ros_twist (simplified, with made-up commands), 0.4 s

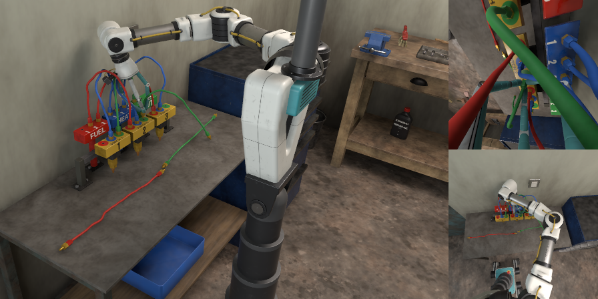R 603 -247 192, -23 -25 -94, 74 -68 0, 9, tips 0 -9 198, 11 6 197, -7 8 199. Base. Camera -289 876 929, 38 -76 -53, -87 -49 8

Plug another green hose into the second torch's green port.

twist: {linear: {x: -0.005, y: -0.003, z: -0.021}, angular: {x: 0.00, y: 0.00, z: 0.00}}
gripper: {position: 0.008}
thumb: {thumb_x: 0.000, thumb_y: 0.000, thumb_z: 0.000}
index: {index_x: 0.000, index_y: 0.000, index_z: 0.000}
middle: {middle_x: 0.000, middle_y: 0.000, middle_z: 0.000}
cmd_vel: {linear: {x: 0.000, y: 0.000}, angular: {z: 0.000}}
